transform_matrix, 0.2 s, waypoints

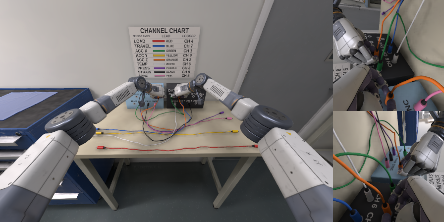R 820 -84 98, 70 3 -72, -4 100 0, 9, tips 18 30 106, 18 65 108, 7 43 74, -10 40 66, -22 39 59. L 819 53 98, 72 5 -69, -6 100 0, 3, tips 21 -34 106, 19 -58 107, 7 -45 63, -10 -43 56, -22 -42 51. Base. Head 0 34. Camera 136 -1 439, 83 0 -55, 0 -100 0
right matrix: -0.715 -0.044 0.698 0.820 -0.031 0.999 0.031 -0.084 -0.698 0.000 -0.716 0.098; gripper: 0.009; thumb: 0.018 0.030 0.106; index: 0.018 0.065 0.108; middle: 0.007 0.043 0.074; ring: -0.010 0.040 0.066; little: -0.022 0.039 0.059
left matrix: -0.690 -0.064 0.721 0.819 -0.042 0.998 0.048 0.053 -0.722 0.003 -0.692 0.098; gripper: 0.003; thumb: 0.021 -0.034 0.106; index: 0.019 -0.058 0.107; middle: 0.007 -0.045 0.063; ring: -0.010 -0.043 0.056; little: -0.022 -0.042 0.051
base: 0.000 0.000 0.000
head: 0.000 0.588

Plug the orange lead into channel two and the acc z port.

right matrix: -0.718 -0.042 0.695 0.823 -0.031 0.999 0.029 -0.084 -0.695 0.000 -0.719 0.096; gripper: 0.010; thumb: 0.018 0.029 0.106; ring: -0.010 0.040 0.065; little: -0.022 0.039 0.060
left matrix: -0.691 -0.069 0.720 0.823 -0.046 0.998 0.052 0.055 -0.722 0.003 -0.692 0.095; gripper: 0.000; thumb: 0.019 -0.051 0.095; index: 0.022 -0.040 0.096; middle: 0.007 -0.044 0.064; little: -0.021 -0.041 0.051
head: 0.003 0.590
